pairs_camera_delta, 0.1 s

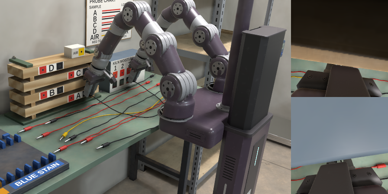R -71 -94 1868, -36 76 54, 59 -26 76, 24. L -262 -20 1618, -36 77 53, 59 -25 76, 24. Base. Camera 651, 7 -93 -37

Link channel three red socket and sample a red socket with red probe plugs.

R: position x=+10 y=-13 z=-10 rotation rx=-0.2 ry=+1.2 rz=+0.4 grip=+1 | L: position x=+6 y=-12 z=-16 rotation rx=+0.3 ry=-1.1 rz=-0.4 | base forward=+0 left=+0 turn_left=+0.0
